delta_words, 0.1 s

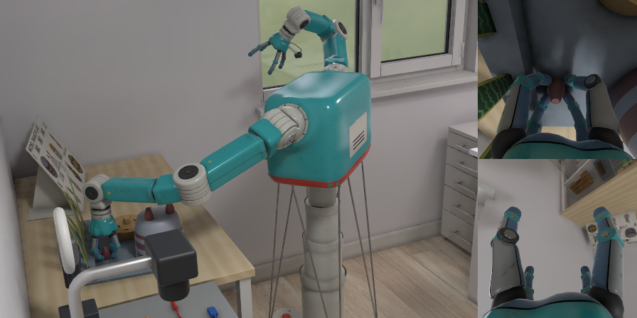R 79 485 2354, -58 76 28, -80 -46 -40, 126, tips 0 -73 123, 72 0 123, 0 72 123, -72 0 123. L -446 895 1620, -1 100 0, 49 1 87, 30, tips 0 23 123, 21 0 123, 0 -21 122, -22 0 123. Base. Camera 920, -2 35 94, 100 5 0

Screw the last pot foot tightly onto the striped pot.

R right 0t500500500i500500500m500500500r500500500 L right 0 tipaway 0 open 1t500500500i501500500m500499501r500500500 B500500500
